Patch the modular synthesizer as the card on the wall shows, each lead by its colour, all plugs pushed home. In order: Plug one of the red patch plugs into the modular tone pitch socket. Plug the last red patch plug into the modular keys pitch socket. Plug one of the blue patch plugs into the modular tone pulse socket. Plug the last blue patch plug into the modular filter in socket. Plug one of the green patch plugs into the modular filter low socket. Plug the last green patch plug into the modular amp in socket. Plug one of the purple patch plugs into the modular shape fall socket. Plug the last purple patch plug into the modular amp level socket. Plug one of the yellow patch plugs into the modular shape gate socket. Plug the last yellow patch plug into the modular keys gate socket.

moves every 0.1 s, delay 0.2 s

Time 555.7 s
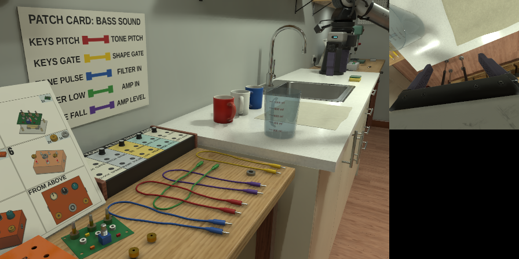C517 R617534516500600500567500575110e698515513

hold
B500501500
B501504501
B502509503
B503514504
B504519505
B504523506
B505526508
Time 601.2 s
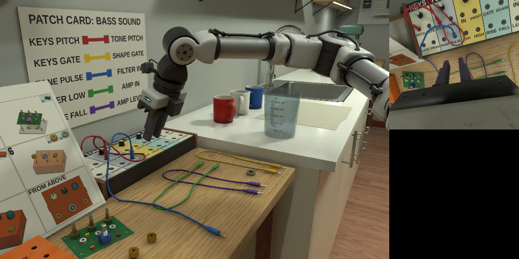C517 R477559427475596514555502583022e579512440

R530506447481502474500e474502495
R529512447481502474500e473510496
R527518449481502473500e472517497
R525523453481502473500e472524498
R522529460482502475500e475521497
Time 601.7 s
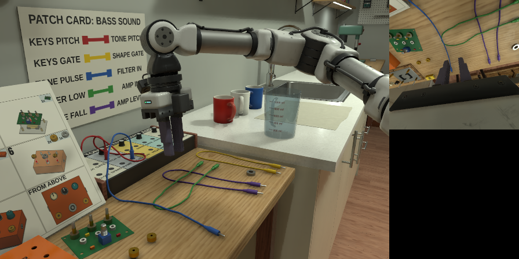C517 R492562401520597483558502581022e567513438

R518532467483501477500e478518496
R513531476485501480500e482521497
R510527483488501484500
R506522490493501489500
R503515494497501495500
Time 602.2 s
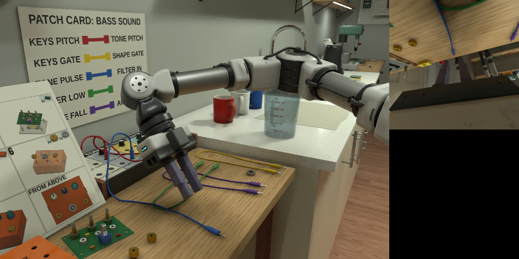C517 R501577386552575460561501580022e557525436

R502509497499500498500
R501505499
hold
hold
hold
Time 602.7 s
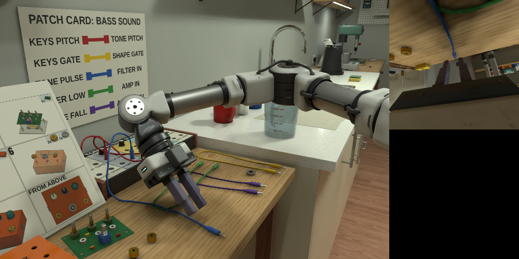C517 R502582384556571457561500579022e555529436

R504501497500501500500
R509503493
R513505490499501500500
R514507490499501500500
R512510491500502500500e510500504
R509512493
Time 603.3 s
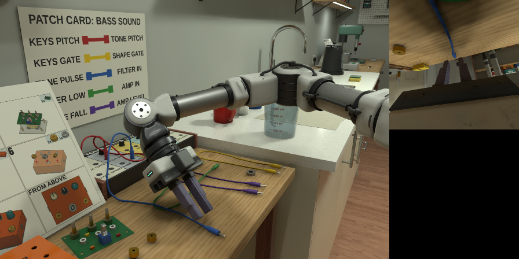C517 R506583381556571456562500578022e558530437

R505511496
R503510498
R501508499
R500506500
hold
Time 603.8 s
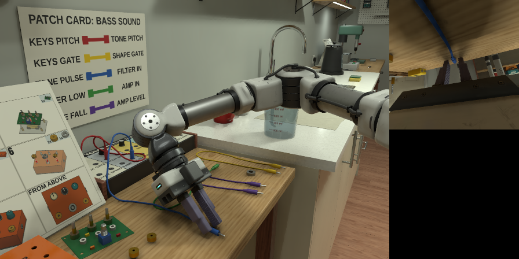C517 R509589379555571456563500578022e560532438

hold
hold
R500502500500500501478
hold
hold
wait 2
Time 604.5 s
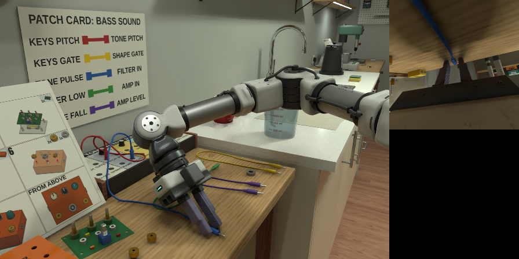C517 R509589379555571455563501578022e560532438

R499502499500500500500
hold
hold
R497493502501500502500
R494483506503500505500
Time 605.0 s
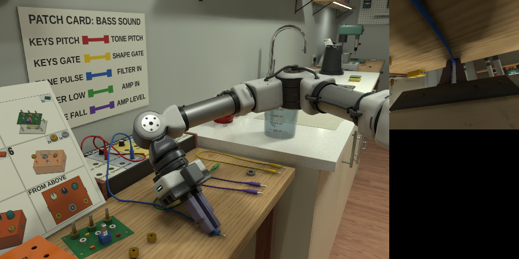C517 R509589379555571456563500578009e560532438

R491472512506500509500
R488466518509499513500e512467500
R482461526513498517500
R477459534515498519500
R472463542515498520500
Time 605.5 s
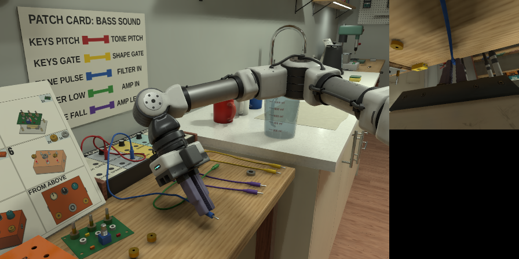C517 R505577385544582463562502578009e564520438

R469469549515498521500e515474497
R465478553516498521500e513479497
R463484555516498522500e512485498
R462489557516498522500e511493500
R462491559516498522500e512498502
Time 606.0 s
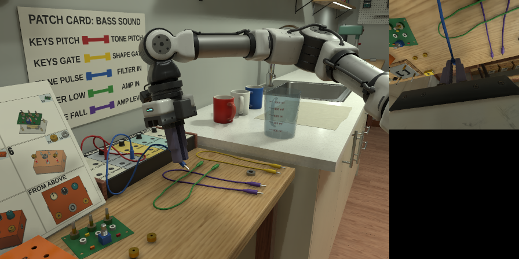C517 R489562407512599488559503581009e571508437

R462491558517499522500e511501503
R462491558517499522500e510503503
R462491558516498522500e509506504
R462495558516498522500e508511505
R464506552516498522500e507518507
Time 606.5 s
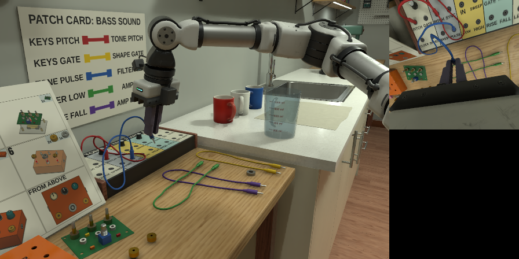C517 R470556436474596515555502583009e575508438

R468519544515498521500e506524508
R475528531512498517500
R483531518509499513500
R491527507505499508500
R496521502
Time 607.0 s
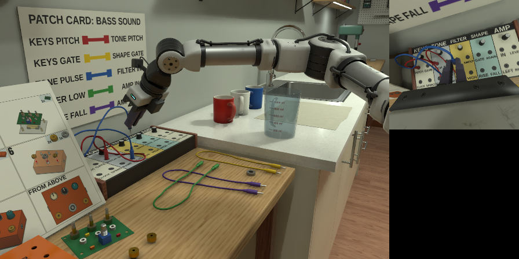C517 R453564458443575535552500585009e577519441

R498513501
R499507500
R499503500500500500500
R500502499
hold
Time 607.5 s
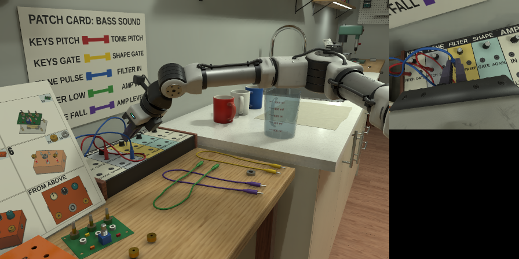C517 R452570459441572535551500586009e577523442

R500501500
hold
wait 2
R500501500
R499503501e499497499
R499505501e500500500
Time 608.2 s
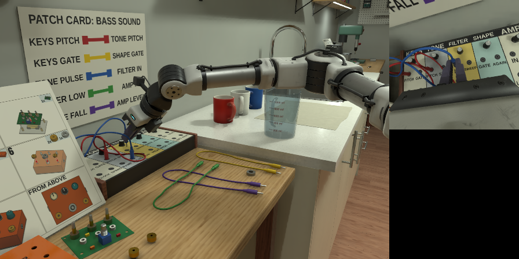C517 R452570459441572536551500586009e577523442

R500506501e498501500
R500506500
R500506500
R500505500
R500506500
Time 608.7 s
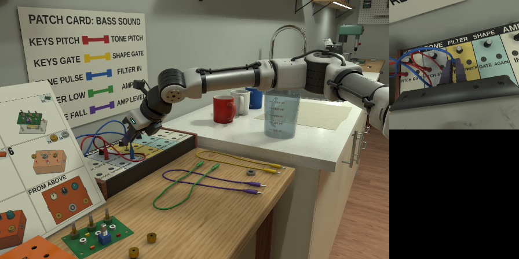C517 R451573459441572536551500586009e577524442

R500508501
R500508501
R500508501
R500509501
R500511501
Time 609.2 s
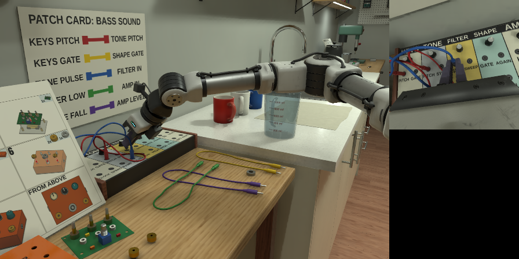C517 R452575459440572536551500586009e577525442

R500512501
R499512501
hold
R499509501
R499506501
